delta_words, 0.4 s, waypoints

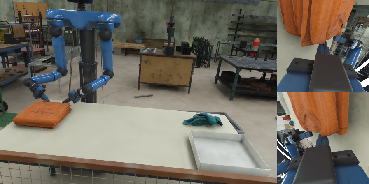R -696 691 1537, 76 60 -25, -61 79 4, 2. L -562 694 1535, -84 53 -8, -54 -84 4, 2. Base. Camera 736, 2 35 94, 100 -6 0

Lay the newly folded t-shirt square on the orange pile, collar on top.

R left 1 up 1 away 6 open 1 L right 2 up 1 away 6 open 1 B500500500
